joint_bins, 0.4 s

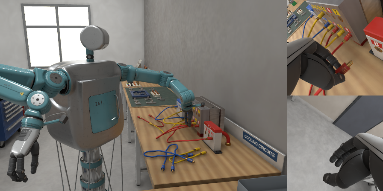R joints 41 114 -55 141 55 -79 114, 273 -505 238, 0 0 -100, 34 -94 0, 27, tips 15 26 124, 21 68 125, 4 68 125. L joints 76 56 -89 97 63 -110 163, 428 415 136, 10 2 -99, 50 -87 3, 9, tips 15 -34 124, 20 -61 125, 2 -57 125. Torso joints 402. Base. Camera 901 -821 622, -53 82 -23, 84 54 -1

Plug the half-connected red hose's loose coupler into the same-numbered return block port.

128 128 128 128 128 128 128 73 128 128 128 128 128 128 128 128 128 111 108 130 78 127 146 134 0 128 128 128 128 128 128 128 128 128 128 128 128 128
